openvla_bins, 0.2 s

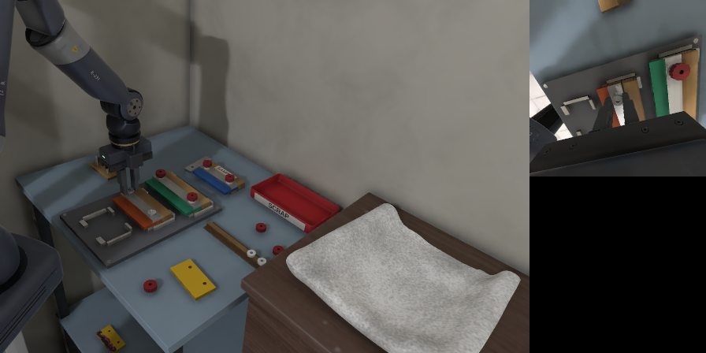R -334 26 1003, -11 84 53, 68 -33 66, 19. Camera 652, 10 -84 -53

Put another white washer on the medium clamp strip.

127 133 131 128 128 128 0
